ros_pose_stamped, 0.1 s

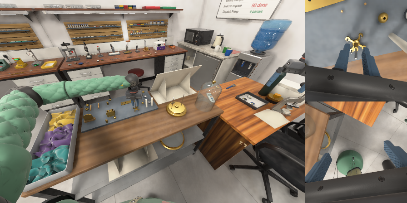R 618 -624 322, 1 0 -100, -40 -91 0, 110. L 707 173 69, 0 0 -100, -2 -100 0, 26. Base. Head 4 41. Camera 146 2 603, 75 5 -66, 7 -100 0
right_pose: {position: {x: 0.6180, y: -0.6235, z: 0.3219}, orientation: {x: -0.978, y: 0.206, z: -0.003, w: 0.000}}
right_gripper: {position: 0.1100}
left_pose: {position: {x: 0.7072, y: 0.1733, z: 0.0687}, orientation: {x: -1.000, y: 0.011, z: -0.001, w: 0.001}}
left_gripper: {position: 0.0260}
base: {forward: 0.0000, left: 0.0000, turn_left: 0.000}
head: {pan: 0.068, tilt: 0.715}

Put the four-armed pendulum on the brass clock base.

right_pose: {position: {x: 0.6180, y: -0.6237, z: 0.3219}, orientation: {x: -0.978, y: 0.206, z: -0.003, w: 0.001}}
left_pose: {position: {x: 0.7071, y: 0.1734, z: 0.0544}, orientation: {x: -1.000, y: 0.011, z: -0.002, w: 0.001}}
